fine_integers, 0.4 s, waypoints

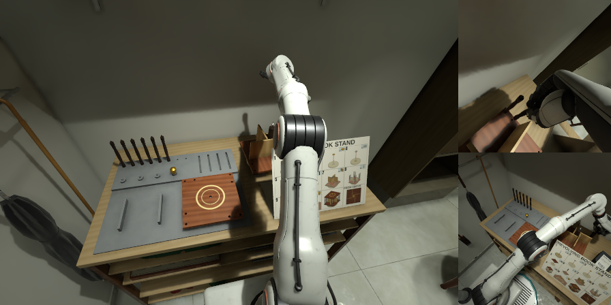R 793 -315 1046, 0 -1 -100, 35 -94 1, 3, tips 22 53 176, 34 76 178, 9 79 178, -15 61 79, -31 60 72. Base. Camera 24 139 1568, 72 -14 -67, -19 -98 0
79345,-31457,104553,30860,5533,-52,327,2179,5272,17642,3394,7552,17800,868,7906,17778,-1456,6105,7918,-3122,5951,7181,0,0,0

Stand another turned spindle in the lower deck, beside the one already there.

79364,-31384,104187,30856,5526,-34,0,2235,6153,17393,3263,7068,17625,859,7418,17568,-1451,6079,7923,-3030,5867,7214,-19,1,0
